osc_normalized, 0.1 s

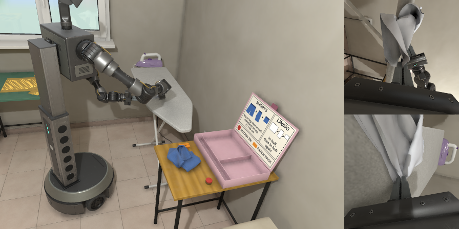R 624 -270 102, 46 60 -65, 21 64 74, 2. L 470 -213 96, 82 -57 -7, 8 -1 100, 2. Base. Camera -648 -1543 1049, 64 56 -53, 70 -71 9

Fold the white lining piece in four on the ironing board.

[-0.004, -0.010, -0.003, 0.000, 0.000, 0.000, 0.90, 0.000, 0.000, 0.000, 0.000, 0.000, 0.000, 1.00, 0.000, 0.000, 0.000]
